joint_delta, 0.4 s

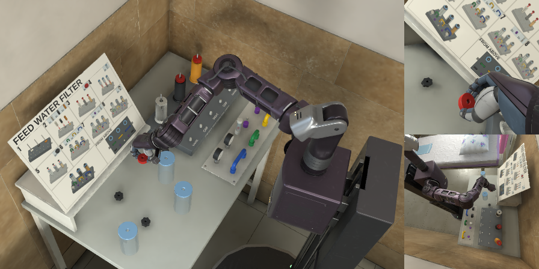R joints 95 28 -117 100 49 -64 97, 560 -74 133, 0 0 -100, 99 -15 0, 28, tips 13 17 105, 20 57 106, 5 58 105, -8 34 49, -18 34 44. Torso joints 683. Base. Camera 164 738 1475, 14 -58 -80, -94 -33 7

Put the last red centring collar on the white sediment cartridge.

R577649463509570621297486t501514497i499492498m500495498r500500500l500501499 T496 B500500500
